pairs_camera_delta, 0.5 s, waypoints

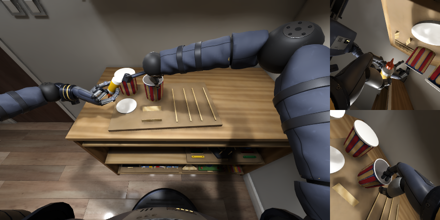R -40 -131 600, 20 46 87, -29 -82 50, 24, tips 15 27 125, 24 66 126, 7 66 125, -10 41 64, -21 39 59. L -216 -94 509, 77 -57 29, -63 -76 15, 30, tips 16 -23 125, 24 -66 125, 6 -68 126, -10 -43 55, -22 -42 50. Base. Head 1 50. Camera 521, 0 -64 -77

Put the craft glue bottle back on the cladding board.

R: position x=+56 y=-16 z=-54 rotation rx=-5.4 ry=-4.5 rz=+2.7 grip=-21 thumb thumb_x=+0 thumb_y=+11 thumb_z=+0 index index_x=+0 index_y=-12 index_z=+0 middle middle_x=+0 middle_y=-11 middle_z=+0 ring ring_x=+0 ring_y=+0 ring_z=+1 little little_x=+0 little_y=+0 little_z=+0 | L: position x=+0 y=+0 z=-1 grip=-15 thumb thumb_x=+0 thumb_y=-10 thumb_z=-2 index index_x=+0 index_y=+3 index_z=-1 middle middle_x=+0 middle_y=+6 middle_z=-2 ring ring_x=+0 ring_y=+0 ring_z=+0 little little_x=+0 little_y=+0 little_z=+0 | head pan=-0.1 tilt=+0.0
